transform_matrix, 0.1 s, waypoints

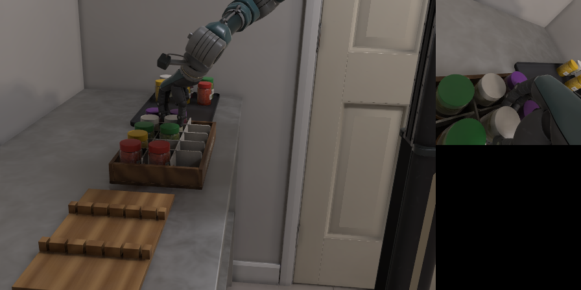R 503 -98 83, 1 -1 -100, 70 -71 1, 39, tips 15 19 124, 24 73 126, 7 74 126, -10 42 56, -22 42 51. Base. Camera 316 1021 446, 6 -93 -36, -100 -8 3
matrix: 0.711 0.703 0.007 0.503 0.703 -0.711 -0.005 -0.098 0.001 0.008 -1.000 0.083; gripper: 0.039; thumb: 0.015 0.019 0.124; index: 0.024 0.073 0.126; middle: 0.007 0.074 0.126; ring: -0.010 0.042 0.056; little: -0.022 0.042 0.051
base: 0.000 0.000 0.000

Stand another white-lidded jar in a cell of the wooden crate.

matrix: 0.709 0.705 0.009 0.502 0.705 -0.709 -0.009 -0.098 -0.001 0.013 -1.000 0.079; gripper: 0.025; thumb: 0.015 0.034 0.121; index: 0.023 0.066 0.123; middle: 0.006 0.065 0.123
base: 0.000 -0.001 0.000
